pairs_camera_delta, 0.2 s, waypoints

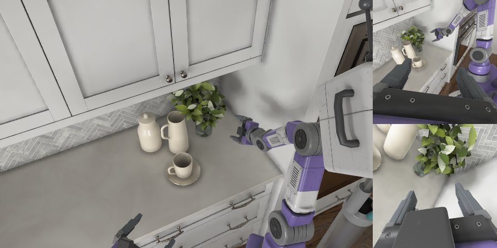R 220 14 1397, -39 -22 89, 21 -97 -15, 84. L -83 273 798, 45 -37 81, 81 54 -21, 94. Camera 1304, -4 -68 -73

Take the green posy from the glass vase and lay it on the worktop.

R: position x=-5 y=+2 z=+23 rotation rx=-0.6 ry=-4.9 rz=+8.0 | L: position x=+0 y=+0 z=+0
